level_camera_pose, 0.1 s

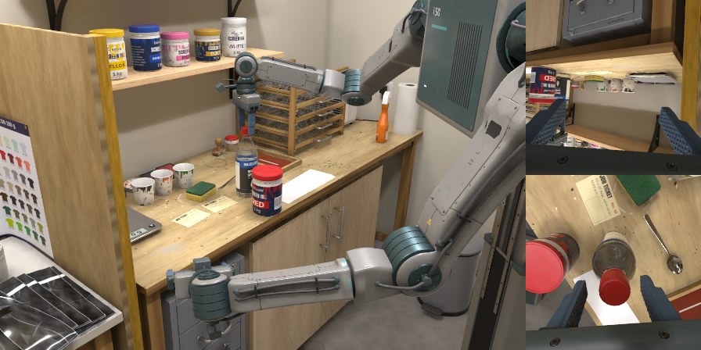R -51 468 1487, 0 100 0, -48 0 88, 60. L -138 598 862, -25 37 90, -96 -2 -26, 107. Camera 1511, 0 39 92, 100 -1 0
R487617622500600500452500588060 L465650465475537590404498474107

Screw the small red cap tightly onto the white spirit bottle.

R488610621 L465650466
